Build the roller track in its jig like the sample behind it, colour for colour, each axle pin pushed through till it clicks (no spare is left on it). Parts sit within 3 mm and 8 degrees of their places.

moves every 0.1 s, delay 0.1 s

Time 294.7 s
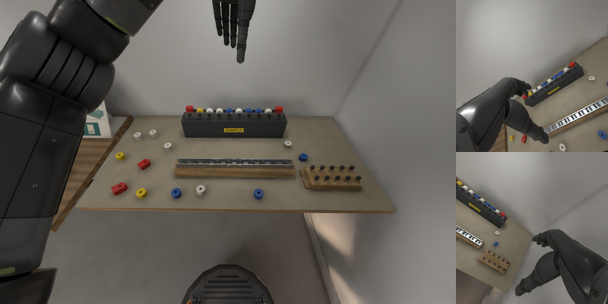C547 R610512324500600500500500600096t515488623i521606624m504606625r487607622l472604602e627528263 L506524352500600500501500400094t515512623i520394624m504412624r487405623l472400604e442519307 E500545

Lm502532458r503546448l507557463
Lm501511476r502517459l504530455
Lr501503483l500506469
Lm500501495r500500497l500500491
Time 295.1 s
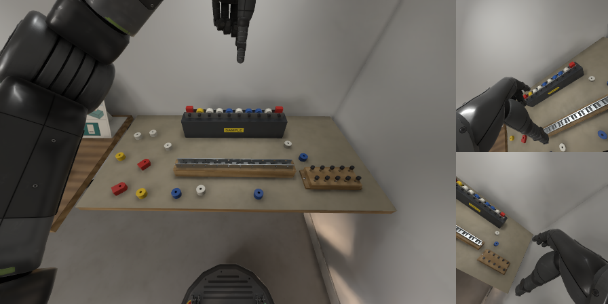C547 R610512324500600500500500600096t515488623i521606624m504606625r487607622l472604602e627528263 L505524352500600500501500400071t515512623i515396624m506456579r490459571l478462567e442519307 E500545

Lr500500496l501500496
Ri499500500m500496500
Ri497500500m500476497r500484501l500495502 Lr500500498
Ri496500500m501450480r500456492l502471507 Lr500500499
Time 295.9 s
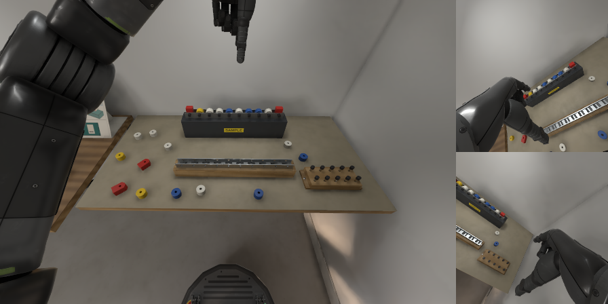C547 R610512324500600500500500600072t515488623i516605624m506545581r490540578l479539581e627528263 L505524352500600500501500400071t515512623i515396624m506457575r490460567l479461560e442519307 E500545

Rm500499495l500500491
Rr500501496l501500496 L498499499t500498501i500502501
L493503501501499499500t500493501i500507501e493500500
Rr500500498 L487508503501498498500t500488501i500512501e482500499
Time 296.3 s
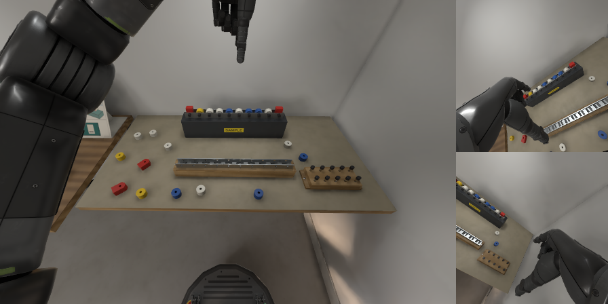C547 R610512324500600500500500600071t515488623i515604624m506544575r490540568l479538561e627528263 L505524352500600500501500400069t515511623i515398625m506457575r490460567l479461560e442519307 E500545

Rr500500499 L479514507502496497500t500486501i500512500e473502499
L473518509502495496500i500511500e470510501
L466525512503493494500i500510500e464519502
L460530515503492493500t500497498i500504500e461527502
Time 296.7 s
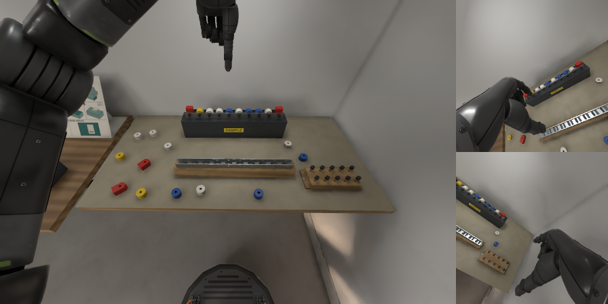C547 R610511324500600500500500600071t515488623i515604624m506544575r490540566l479539560e627528263 L497530355504600503506503400045t515496625i515414626m506457575r490460567l479461560e433521307 E500545

L456533517504491493500t500492500i500503500e458531499
L454534518504491493500t500490500i500511499m500500499r500500499l500500499e458533496
L453535518505491493500t499500500i500501500e459532492
L453535518504491492500t500499500i500498500e459532488
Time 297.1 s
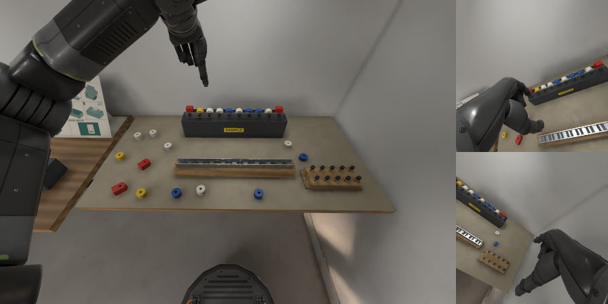C547 R610512324500600500500500600071t515488623i515604624m506544575r490540566l479539560e628528262 L481544363513599509519507402033t515488625i515423625m506456574r490460566l479461559e416533306 E500545

L453537518504490492500e461531485
L453535518504490492500m500500501l500500501
L454536518505490493500
L454536518505490493500
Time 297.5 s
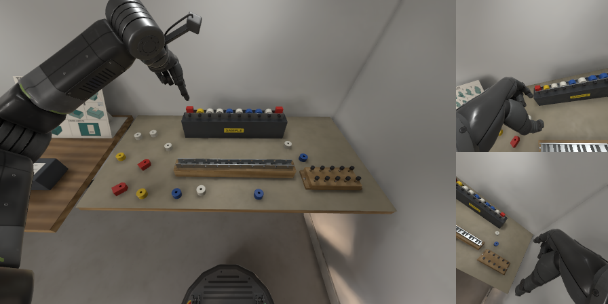C547 R610512324500600500500500600071t515488623i515604624m506544575r490540566l479539560e628529262 L463558371522596517533509406035t515488625i515419625m506457574r490460566l479461559e401545301 E500545

L454536518504491493500
L454535517504491493500
L454535517505490493500
L454536518505490492500e480519479
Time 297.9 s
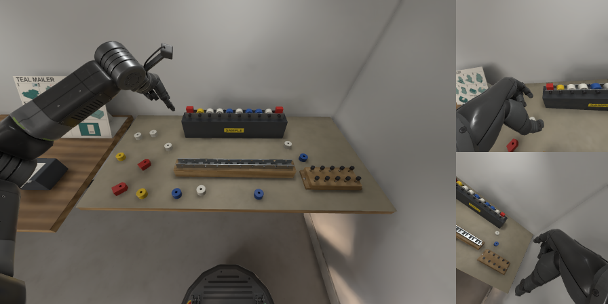C547 R610512324500600500500500600071t515488623i515604624m506544575r490540566l479539560e628529262 L446573379528592526545511412035t515488625i515419625m506457575r490460566l478461560e390556293 E500545

L454536518505490492500
L454537518504490492500
L455536518504491493500
L455536518505491493500
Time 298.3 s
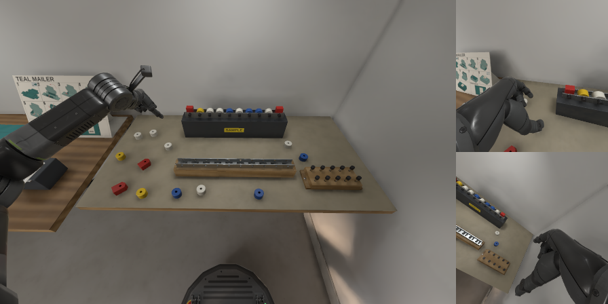C547 R610511324500600500500500600071t515488623i515604624m506544575r490540566l479539560e628528262 L428587386534587535558510419035t515488625i515419625m506457575r490460566l478461560e383563285 E500545

L455536517505490493500
L455537517505490493500e497513491
L455537518505490492500
L455538518505490493500
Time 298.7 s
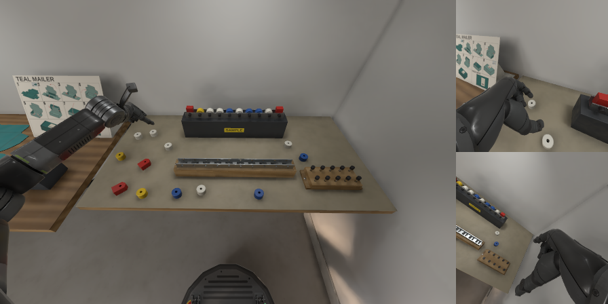C547 R610511324500600500500500600071t515488623i515604624m506544575r490540566l479539560e628528263 L411602394537581545569509428035t515488625i515419625m506457575r490460566l478461560e381570281 E500545

L456538518504490493500
L457537517504490493500
L458536517505490493500
L461536516505491493500
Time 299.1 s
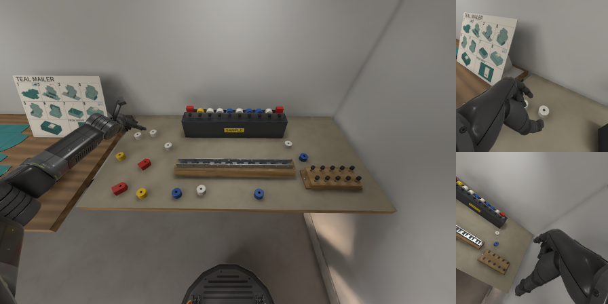C547 R610512324500600500500500600071t515488623i515604624m506544575r490540566l479539560e628528262 L393617402538575555578505438035t515488625i515419625m506456575r490460566l478461560e384576281 E500545

L466532514504492494500
L471528512503493495500
L479522509503494496500
L485517507502495497500
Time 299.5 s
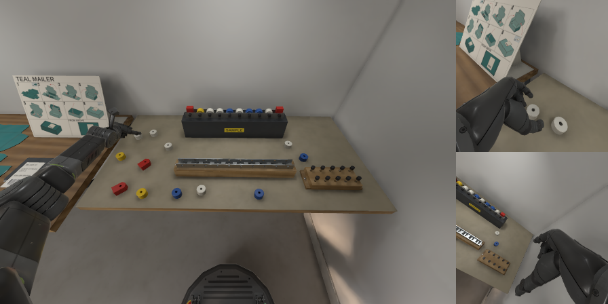C547 R610511324500600500500500600071t515488623i515604624m506544575r490540566l479539560e628528262 L380630407538569562584501447035t515488625i515419625m506456575r490460566l478461560e392581287 E500545

L491510504501497498500
hold
hold
hold
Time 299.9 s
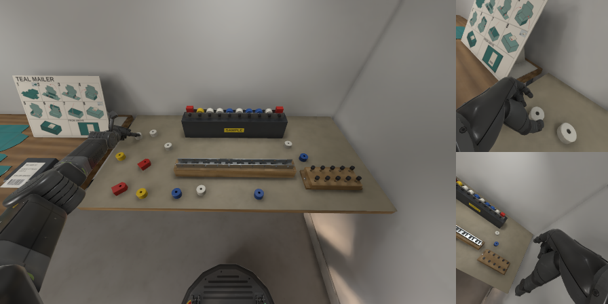C547 R610512324500600500500500600071t515488623i515604624m506544575r490540566l479539560e628528262 L377633409538567564586500449035t515488625i515419625m506456575r490460566l478461560e399582292 E500545

hold
hold
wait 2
L500498498
hold
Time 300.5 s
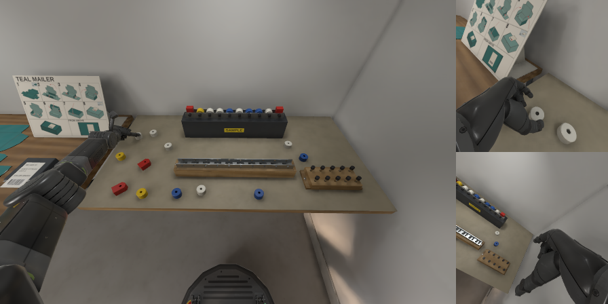C547 R610512324500600500500500600071t515488623i515604624m506544575r490540566l479539560e628528262 L377633409538567564586500449035t515488625i515419625m506456575r490460566l478461560e399582292 E500545

hold
hold
R499506502500500501500t500502501i500498501 L503505500i500502500
R497513505500500503500t500507501i500493501e505506492 L505512501t500496500i500505500
R496522508500499505500t500512501i500488501e507509490 L506516501
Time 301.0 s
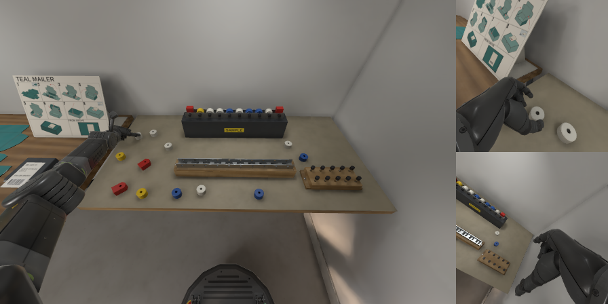C547 R610512324500600500500500600071t515488623i515604624m506544575r490540566l479539560e628529262 L377634409538567564586500449035t515488625i515419625m506456575r490460566l478461560e399582292 E500545

R496528511500499506500t500513501i500487500e508514490 L503513501t500496500i500505500
R495536515499499507500i500489500e508519491 L501509499t500496500i500505500
R494542518499498508500i500490500 L500505499t500496500i500505500
R492547519500498510500t500504498i500495500 Lt500495500i500505500
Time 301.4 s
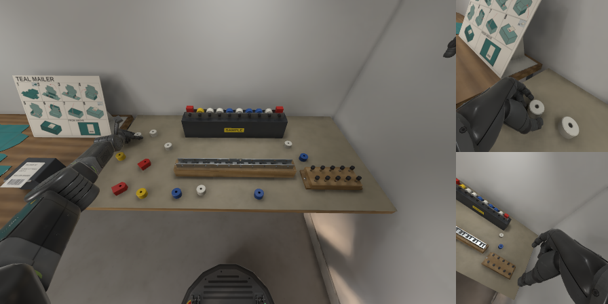C547 R608523329492600499498501600048t515503626i515588625m506544575r490540566l479539560e631534258 L379640409538567564586500449027t515483625i515426626m506457575r490460566l478461560e405584295 E500545

R492550520500498511500t500509499i500497500 L500501499t500495500i500505500
R492551521500498511500t500502500i500496500m500500499l500500499 Lt500495500i500505500
R492552522499498510500t500507500i500489499m500500497r500500498l500501498 Lt500494500i500506500
R492552522499498510500t500503500i499500500m501500500r499500500l500501500 Lt500495499i500505499m500500499l500500499
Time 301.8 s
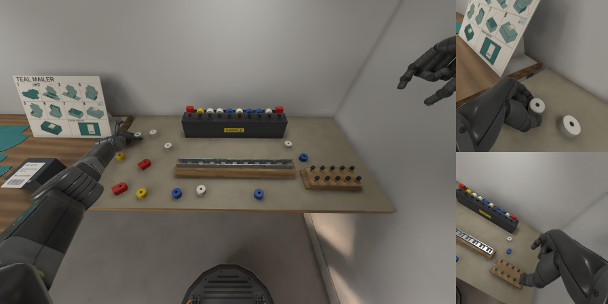C547 R604543337478598497495502600038t515509624i515581626m506544574r490540566l479539560e634543254 L379641409538567564586500449020t516479625i515431626m506457575r490460566l478461560e407584296 E500545

R491552522500499511500t500508500i500497500m501500500r500500499l501500500 L499498499t500488497i501512497m500500497r500500498l501499498
R492552522500499511500t500501500i500506500m500500501r500500501l500500501 L499495500t501481495i502518494r500500497l501500497
R492552522500499511500t500499500m499500501 L499492499t501481495m500500497r500500497l501499497
R492552522500498510500i500504500 L500487499t502479495i503520494m500500497r500500497e482495492
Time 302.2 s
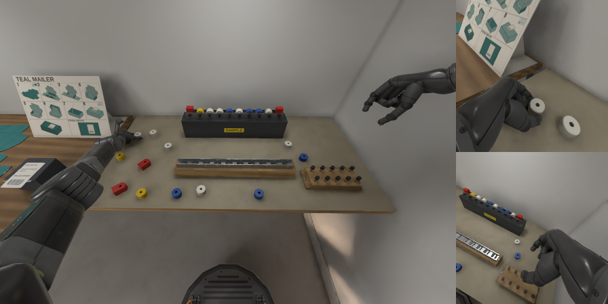C547 R601564346465593495492502600031t515515624i515577625m507544574r490540566l479539559e634548253 L379640409538567564586500449017t515477625i515432626m506456572r490460564l479461558e406584296 E500545

R491552521500498510500 L501484498500501500500m500500497r500500497l501500498e477493489
R491553521499498510500 L507481496501504503500m500500497r500500497l500500498e474493485
R492552521499499510500 L516481494502508506500m500500497r500500497l500500498e473496481
R492552522500499511500 L527481490503511509500e473499478
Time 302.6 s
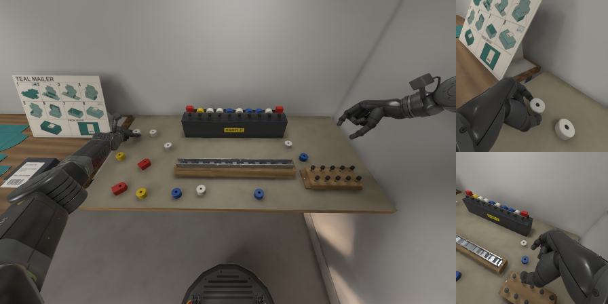C547 R597585355452587493489502599035t515512624i515581625m506544574r490540566l479539560e633553258 L380635409538567564585502448017t515476625i515432625m506456568r490460560l479460555e398581292 E500545

R492553521500498511500 L537483487503514511500m500500497r500499497l500499498
R492553521500498510500 L546482484504517513500
R492552521499499510500 L552484483505519515500
R492551520499499510500e476529531 L556485482505520516500m500499498r499499499l500499499
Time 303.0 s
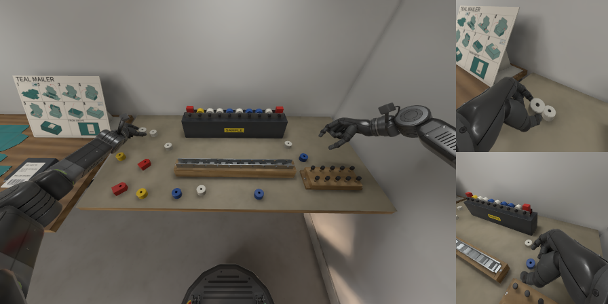C547 R594606364440579491486501599035t515512624i515581625m506544574r490540566l479539560e628563267 L393628405538571560574516434017t515476625i515432625m506456565r490459557l479459552e389582283 E500545

R493547518500499509500 L557486482505520516500
R494540515500499507500 L558487481505521516500
R496534512500499506500 L557488481504521516500r500498499e495495497
R497525508500499505500 L558489481504521516500e497493502
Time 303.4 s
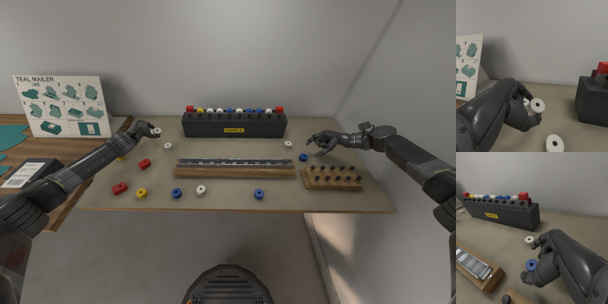C547 R590625371430571488484501599035t515512624i515581625m506544574r490540566l479539560e618574279 L415623398537575554548535419018t515476625i515432625m506455563r490458556l478458551e385584277 E500545

R498520505 L559489481505520516500e500492505
R499510503500500502500 L558490481505520516500
L557490481505520516500
L558492481504520516500
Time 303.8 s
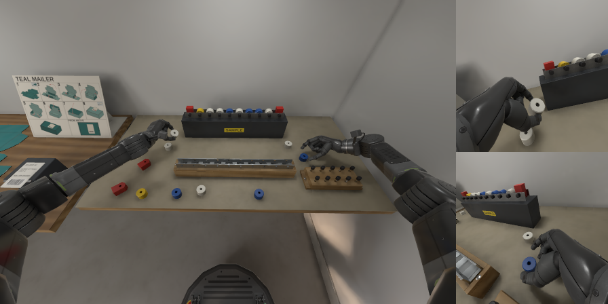C547 R589634374427567488483500599035t515512624i515581625m506544574r490540566l479539560e608580286 L438620390533580549515547413018t515476625i515432625m506455563r490457556l478458551e385581279 E500545

L559492480504521516500
L558492481504521516500
L558492481505520516500e514483523
L558493481505520516500
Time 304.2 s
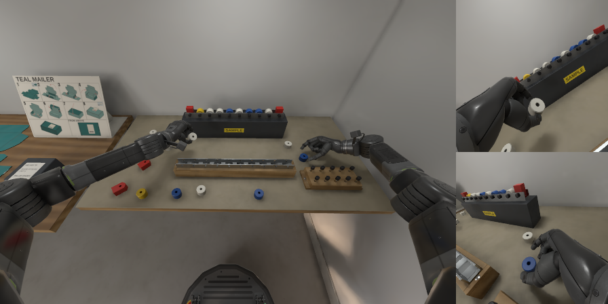C547 R589634374426567488483500599035t515512624i515581625m506544574r490540566l479539560e608580287 L461617383528585545479551417018t515476625i515432625m506455563r490457556l478458551e388577285 E500545

L558493480504520516500
L558493480504520516500
L558494480504520516500
L558495480505520516500e535473528
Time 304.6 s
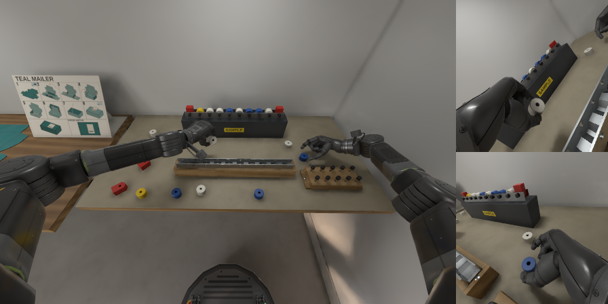C547 R589634374426567488484500599035t515512624i515581625m506544574r490540566l479539560e608580286 L484614376521587544447548430018t515476625i515432625m506455563r490457556l478458551e396569295 E500545

L558495481505520516500
L557496481504520516500
L558497480504520516500
L558497480505520516500
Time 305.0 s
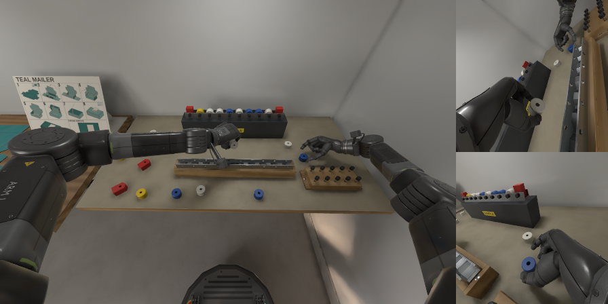C547 R589634374426567488484500599035t515512624i515581625m506544574r490540566l479539560e608580287 L507614368513588545421536451018t515476625i515432625m506455563r490457556l478458551e411559306 E500545

L558498479505520516500e564460516
L556500480504519516500e569458510
L552501481504518515500e567464503
L545502484504516513500e557481499
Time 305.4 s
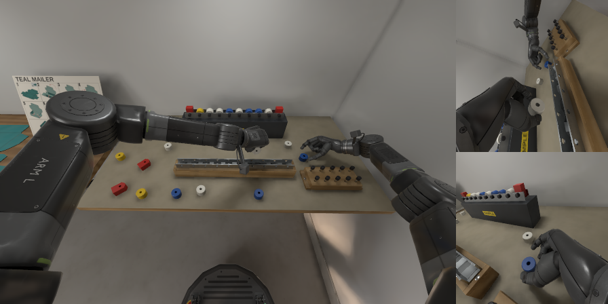C547 R589634374426567488483500599035t515512624i515581625m506544574r490540566l479539560e608580286 L530613361506588548405519477018t515476625i515432625m506455563r490457556l478458551e435544312 E500545

L537503487503514511500e544494497
L527507489502511508500e531506498
L518509492502508506500e521512499
L509506495t501480494e512511500
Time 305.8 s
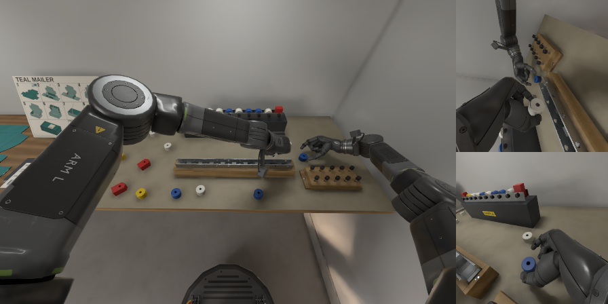C547 R589634374426567488483500599035t515512624i515581625m506544574r490540566l479539560e607580286 L545616356501586551400503497018t515476625i515432625m506455563r490457556l478458551e453539312 E500545

L503502497501502501500
hold
hold
hold
